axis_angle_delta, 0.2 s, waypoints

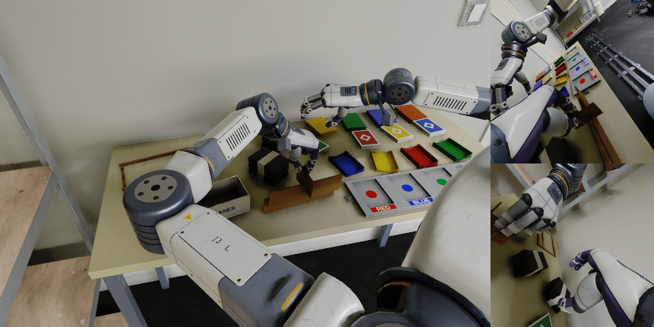R 555 -286 178, 55 9 -83, 57 68 46, 68, tips 15 5 124, 24 88 125, 7 88 125, -10 40 66, -21 39 59. L 469 -137 126, -3 -7 -100, 38 92 -7, 0, tips 15 -41 124, 22 -53 125, 7 -53 125, -10 -43 56, -22 -42 51. Base. Camera 69 378 671, 60 -49 -63, -65 -76 -3

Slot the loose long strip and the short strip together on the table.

right position: 0.0 0.0 0.0; rotation: 0.90 0.12 0.43 1.0; gripper: 6.8; thumb: 0.0 0.0 0.0; index: 0.0 0.0 0.0; middle: 0.0 0.0 0.0; ring: 0.0 0.0 0.0; little: 0.0 0.0 -0.1
left position: 0.0 0.1 -1.0; rotation: -0.22 0.78 -0.58 1.7; gripper: 0.0; thumb: 0.3 -2.3 -1.1; index: -0.2 1.4 -0.6; middle: -0.2 1.1 -0.6; ring: 0.0 0.1 0.0; little: 0.1 0.1 0.1
base: 0.0 0.0 0.0
